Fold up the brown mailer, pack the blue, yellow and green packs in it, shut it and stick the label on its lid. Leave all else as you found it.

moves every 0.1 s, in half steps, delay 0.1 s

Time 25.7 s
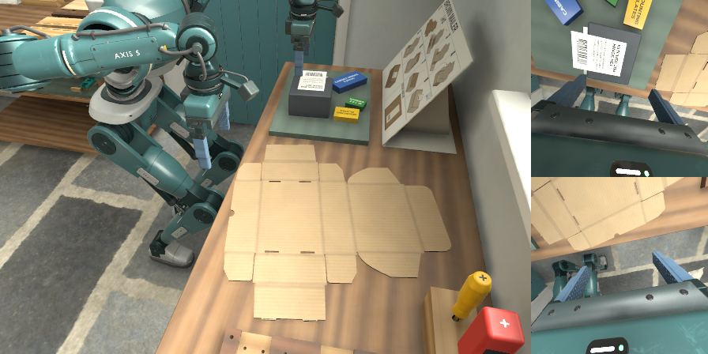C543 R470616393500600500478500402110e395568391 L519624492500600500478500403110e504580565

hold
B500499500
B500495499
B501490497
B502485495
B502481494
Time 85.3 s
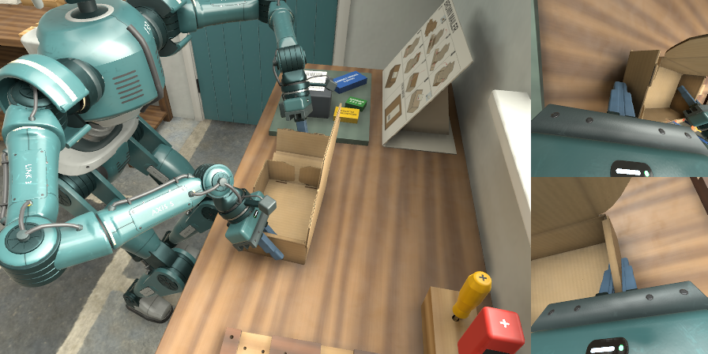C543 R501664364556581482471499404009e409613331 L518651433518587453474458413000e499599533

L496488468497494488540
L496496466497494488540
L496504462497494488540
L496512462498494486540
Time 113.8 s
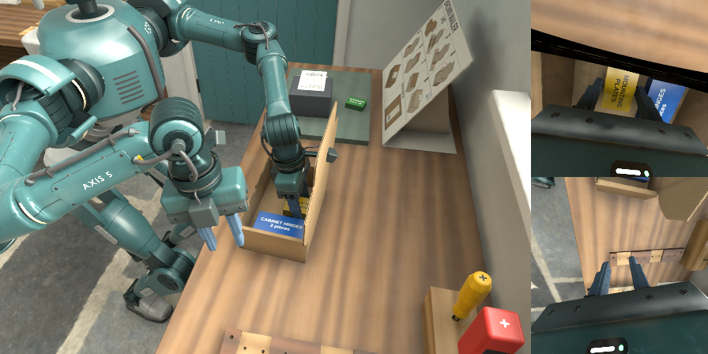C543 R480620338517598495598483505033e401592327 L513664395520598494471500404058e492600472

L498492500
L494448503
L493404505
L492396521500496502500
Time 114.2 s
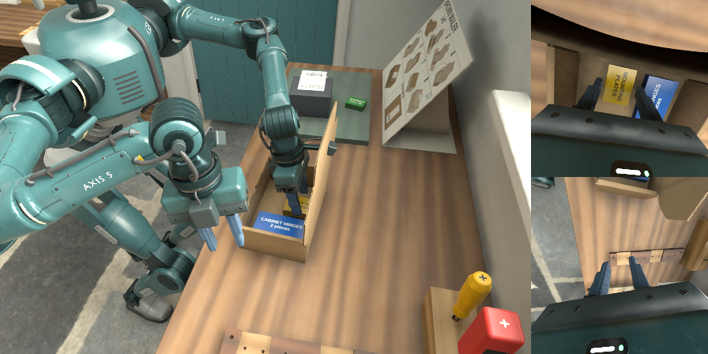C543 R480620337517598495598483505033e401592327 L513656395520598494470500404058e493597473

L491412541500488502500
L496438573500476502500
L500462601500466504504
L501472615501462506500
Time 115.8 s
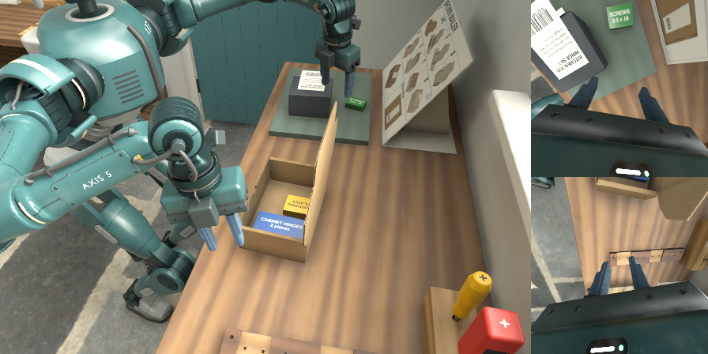C543 R480620338517598495598483505033e401592327 L543633474508599506564499424076e498584533

L573514588500462502500
L567538579498462502500
L560556566498466502500
L537542538500478500500
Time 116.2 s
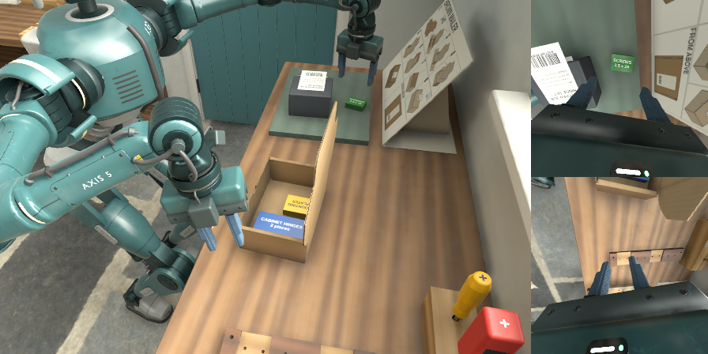C543 R480620338517598495598483505033e401592327 L561640494503600506585501448077e498589535

L511514511
hold
hold
L500522500
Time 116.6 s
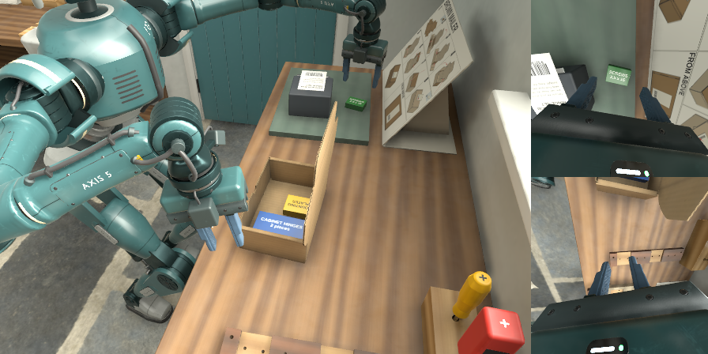C543 R480620337517598495598483505033e401592327 L562642495503600506587500451077e498590535

L500546502500502500500
L498556502
L498552502
L498544500
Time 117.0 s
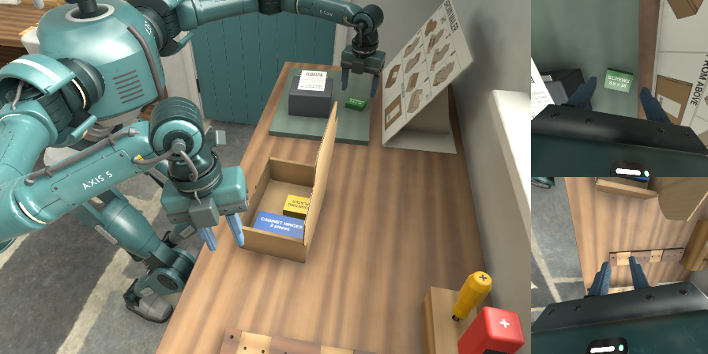C543 R480620338517598495598483505033e401592327 L562653496503600506587500450077e499595535

L498536500
L500532500
L500528500
L500518500
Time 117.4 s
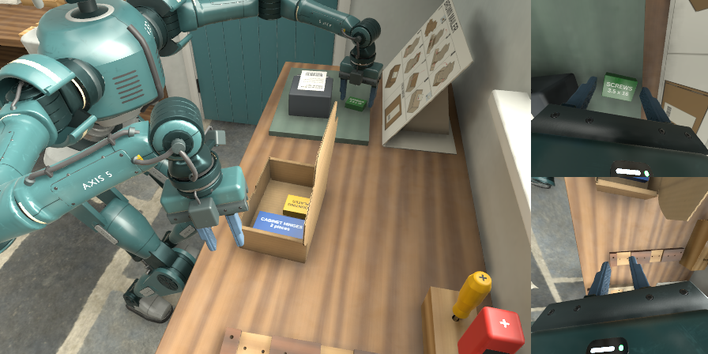C543 R480620338517598495598483505033e401592327 L562659496503600506587500450077e499597535

hold
hold
L500498500500500500473
hold
L500500500
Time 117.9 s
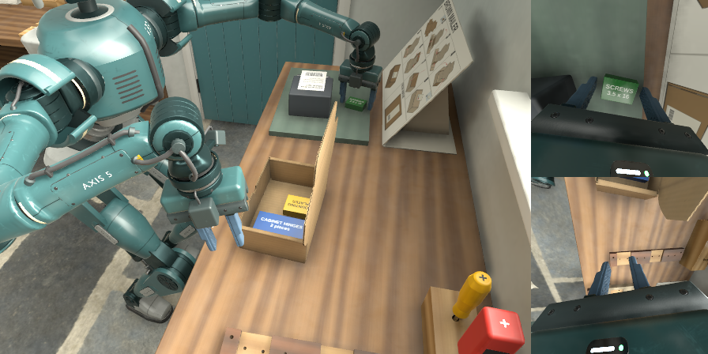C543 R480620338517598495598483505033e401592327 L562661496503600506587500450076e499598535

hold
hold
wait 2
L500500500500500500494
L500494500
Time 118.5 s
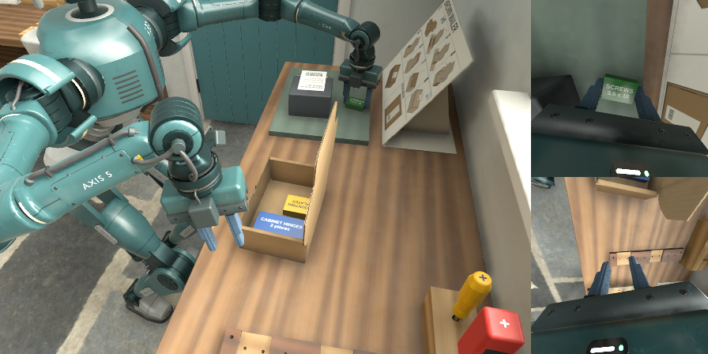C543 R480620338517598495598483505033e401592327 L562661496503600506587500450054e499598535

L500464500
L500430500
L500414500
L500420500
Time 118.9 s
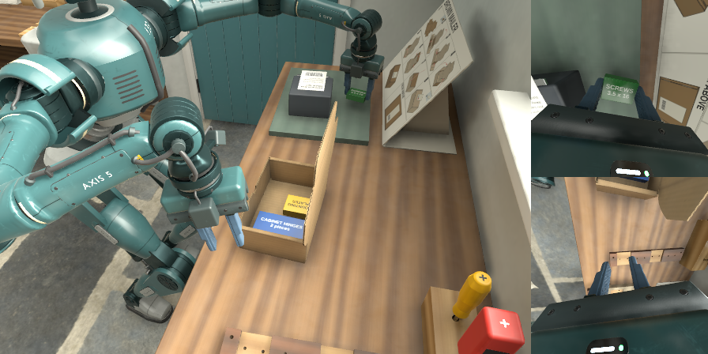C543 R480620338517598495598483505033e401592327 L562651496504600506587500450054e498595536

L500452498
L500484498
hold
hold
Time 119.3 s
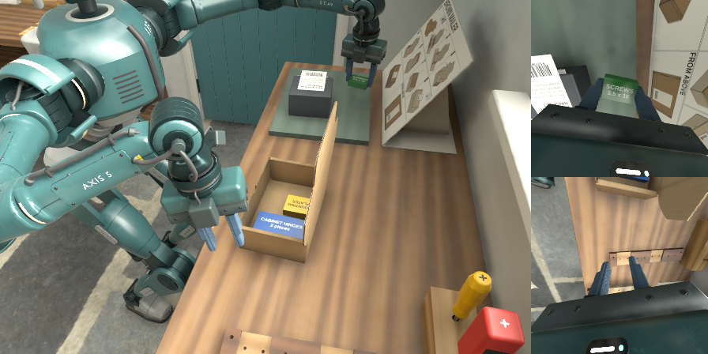C543 R480620338517598495598483505033e401592327 L562642496503600506587500450054e498590535

L478472470500516500500e498480500
L455446441500532500500e494470503
L439450426500538500500e496476500
L435474421498538502500e499486494
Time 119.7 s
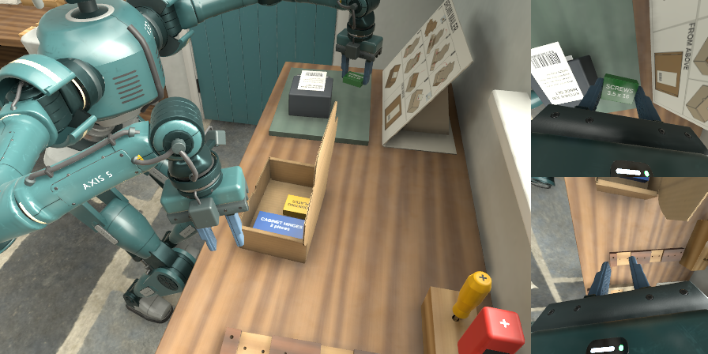C543 R480620337517598495598483505033e401592327 L555635488505600506578500437054e498587536

L432492417498538502500e503490488
L430498413500538500500
L430498413500538500500
L430500413500538502500
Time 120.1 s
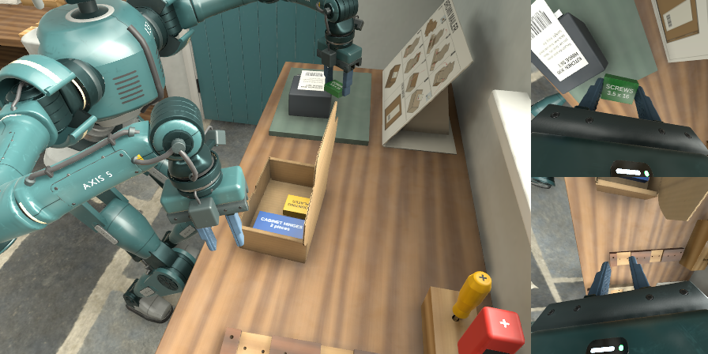C543 R480620338517598495598483505033e401592327 L540633470507600504556500417054e498584533

L430502413498538502500
L430500413498538500500
L428500414500538500500
L429500411500536500500
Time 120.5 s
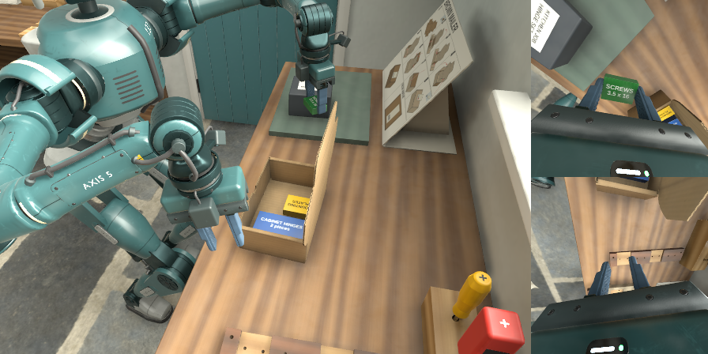C543 R480620338517598495598483505033e401592327 L523633451507600502530500405054e500584524

L439504408500536502500
L449510405500538502500
L460514400498538500500e498500412
L468516397498538500500
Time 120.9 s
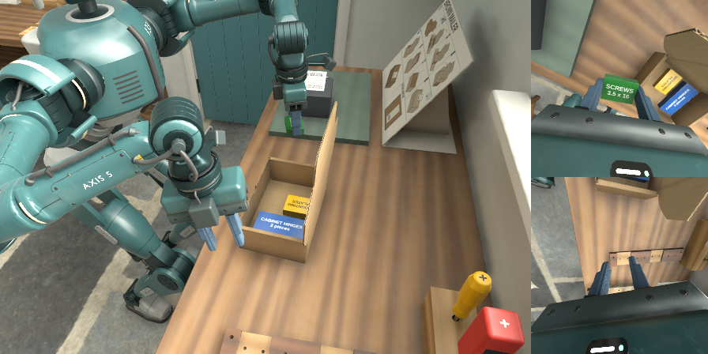C543 R480620338517598495598483505033e401592327 L510634431507600501502501400054e501584508

L470518395498538500500
L470524401500536498500
L475544426500526498500
L483570454498516500500
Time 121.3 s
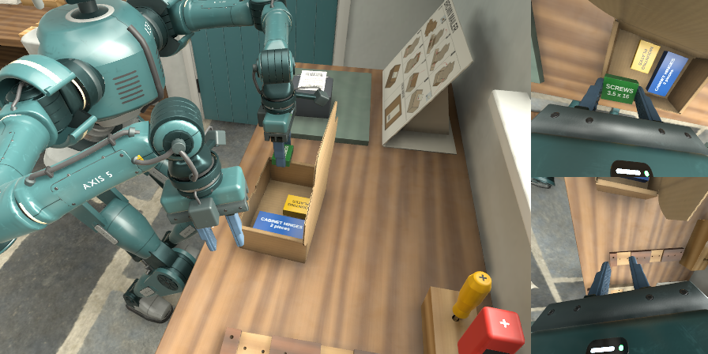C543 R480620337517598495598483505033e401592327 L503639409507600499475501403054e498586487

L492592481498508500500
L494598497
L496574502
L498542502
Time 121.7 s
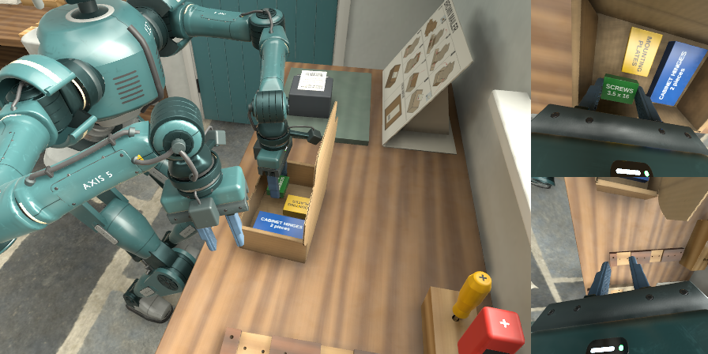C543 R480620338517598495598483505033e401592327 L500659405506600498470500405054e497595481

L500526502
L500522500
L502512500
L500504500
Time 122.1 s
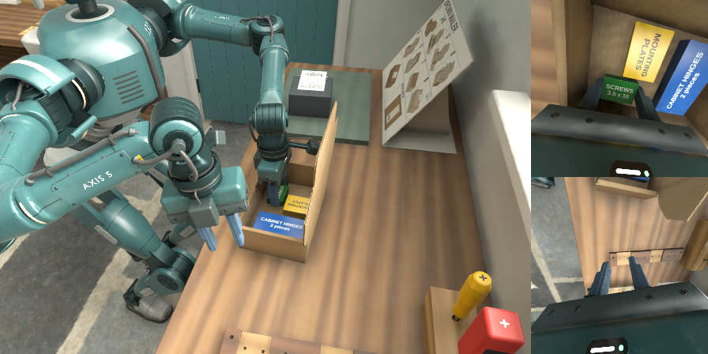C543 R480620338517598495598483505033e401592327 L500664405506600498470500405054e497599481

hold
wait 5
L500502502500500500510
L500502502500500500509
hold
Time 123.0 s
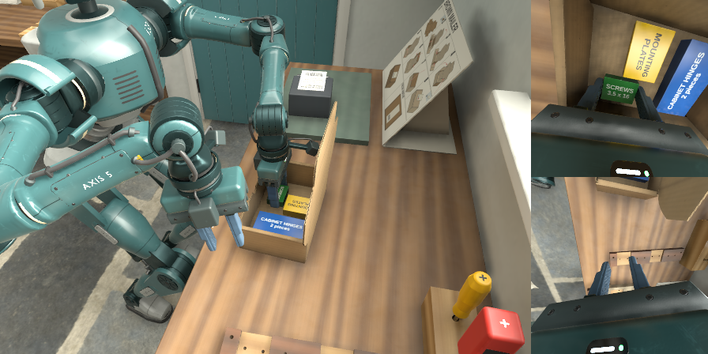C543 R480620338517598495598483505033e401592327 L501665406507600498470500405063e497600481

hold
L500476500
L500438500
L502412500
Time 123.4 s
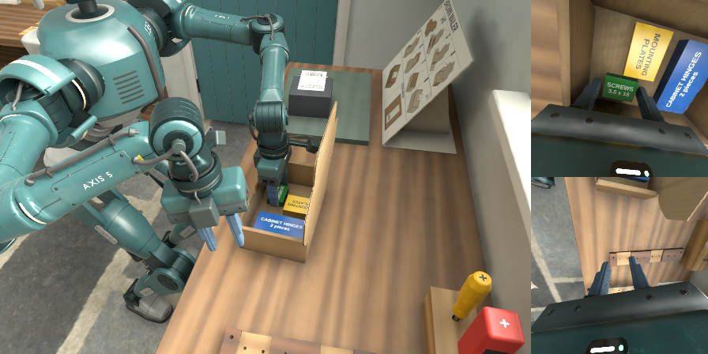C543 R480620337517598495598483505033e401592327 L500661406507600498470500405063e497599482

L502406504
L510412515500486502500
L518422530498460504500
L527434543499442506490
